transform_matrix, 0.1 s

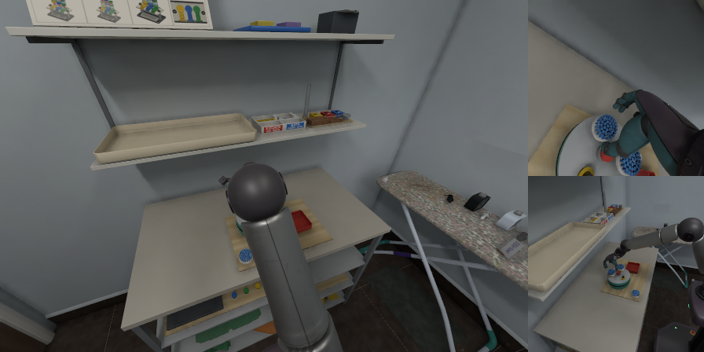R 678 -31 161, 0 0 -100, 99 -14 0, 69, tips 15 5 124, 24 88 125, 6 89 125, -10 40 66, -21 39 59. Base. Camera 26 123 740, 77 -29 -57, -35 -94 0
matrix: 0.140 0.990 -0.002 0.678 0.990 -0.140 0.000 -0.031 -0.001 -0.002 -1.000 0.161; gripper: 0.069; thumb: 0.015 0.005 0.124; index: 0.024 0.088 0.125; middle: 0.006 0.089 0.125; ring: -0.010 0.040 0.066; little: -0.021 0.039 0.059
base: 0.000 0.000 0.000

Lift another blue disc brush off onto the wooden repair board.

matrix: 0.140 0.990 -0.003 0.677 0.990 -0.140 0.000 -0.031 -0.001 -0.002 -1.000 0.137; gripper: 0.068; thumb: 0.015 0.004 0.124; middle: 0.006 0.088 0.125
